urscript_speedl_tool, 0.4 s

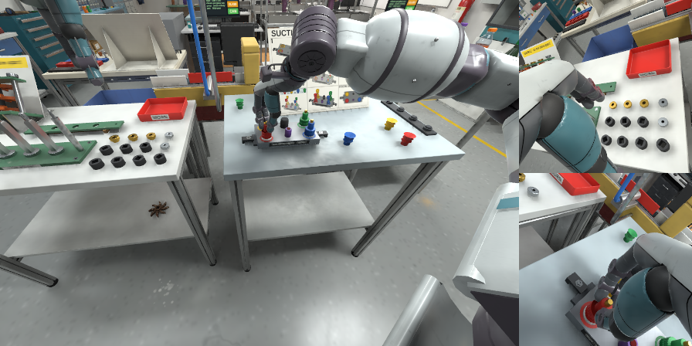R 24 300 506, 0 100 0, -47 0 88, 7, tips 20 45 152, 33 73 154, 9 71 153. L -333 114 411, 0 100 0, 62 0 -78, 119, tips 22 14 152, 30 -130 154, 6 -130 154. Base. Camera 379, 0 71 71, 100 0 0

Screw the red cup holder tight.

speedl(in_tool([0.002, 0.000, -0.002, -0.01, 0.00, 1.35]), a=5) # right
rq_move(255) # right
set_thumb([0.000, 0.000, 0.000]) # right
set_index([0.000, 0.000, 0.000]) # right
set_middle([0.000, 0.000, 0.000]) # right
speedl(in_tool([0.000, 0.000, 0.000, 0.00, 0.00, 0.00]), a=5) # left
rq_move(0) # left
set_thumb([0.000, 0.000, 0.000]) # left
set_index([0.000, 0.000, 0.000]) # left
set_middle([0.000, 0.000, 0.000]) # left
set_base([0.000, 0.000, 0.000])
